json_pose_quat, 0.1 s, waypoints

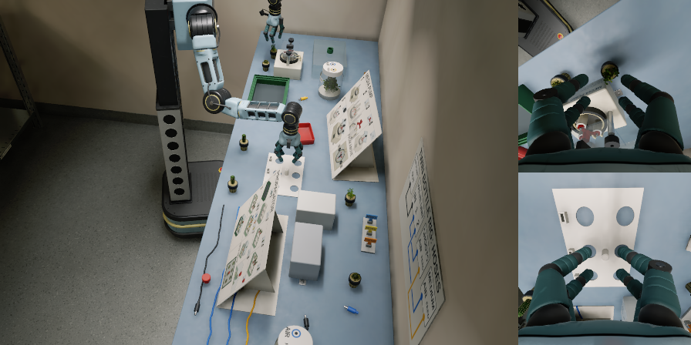R 380 -514 90, 0 0 -100, 96 -27 0, 34, tips 19 -25 131, 19 25 131, -19 25 131, -19 -25 131. L 444 348 130, -1 0 -100, 68 74 -1, 43, tips 19 29 131, 19 -29 131, -19 -30 131, -19 30 131. Base. Camera 60 -1889 1425, 10 69 -71, 99 -12 2
{"right": {"position": [0.380, -0.514, 0.090], "rotation": [0.000, 0.797, 0.604, 0.000], "gripper": 0.034, "thumb": [0.019, -0.025, 0.131], "index": [0.019, 0.025, 0.131], "middle": [-0.019, 0.025, 0.131], "ring": [-0.019, -0.025, 0.131]}, "left": {"position": [0.444, 0.348, 0.130], "rotation": [0.002, -0.364, -0.932, 0.002], "gripper": 0.043, "thumb": [0.019, 0.029, 0.131], "index": [0.019, -0.029, 0.131], "middle": [-0.019, -0.030, 0.131], "ring": [-0.019, 0.030, 0.131]}, "base": [0.000, 0.000, 0.000]}

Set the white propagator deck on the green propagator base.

{"right": {"position": [0.379, -0.514, 0.090], "gripper": 0.035, "index": [0.019, 0.024, 0.131], "middle": [-0.019, 0.024, 0.131]}, "left": {"position": [0.449, 0.355, 0.110], "rotation": [0.001, -0.384, -0.923, 0.000], "index": [0.019, -0.030, 0.131]}}
